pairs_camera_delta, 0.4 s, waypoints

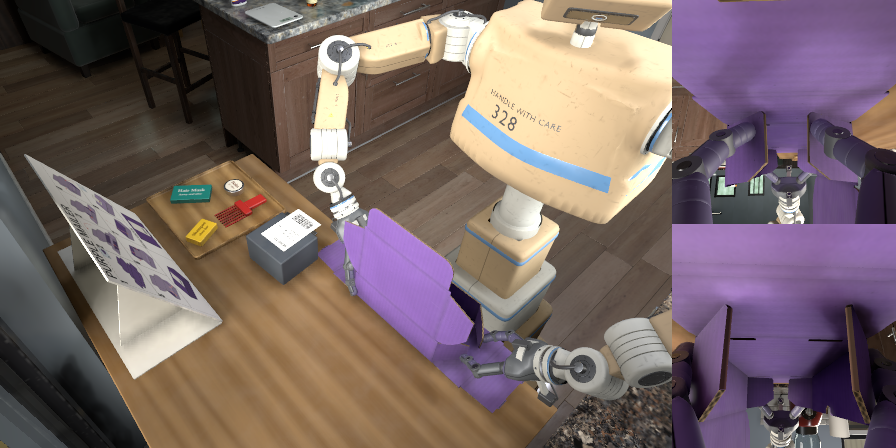R 96 105 1042, 47 87 13, 76 -48 45, 126, tips 0 -78 144, 0 73 146. L 271 240 899, -49 8 87, -75 47 -46, 46, tips 0 31 147, 0 -32 147. Base. Camera 830, 1 -71 -71

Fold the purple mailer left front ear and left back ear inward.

R: position x=+0 y=+2 z=+3 grip=-7 thumb thumb_x=+0 thumb_y=+20 thumb_z=+6 index index_x=+0 index_y=-36 index_z=+7 | L: position x=-2 y=-2 z=+1 rotation rx=-0.5 ry=+0.3 rz=-0.2 grip=-2 thumb thumb_x=+0 thumb_y=-2 thumb_z=-1 index index_x=+0 index_y=+1 index_z=+0 | base forward=+0 left=+0 turn_left=+0.0
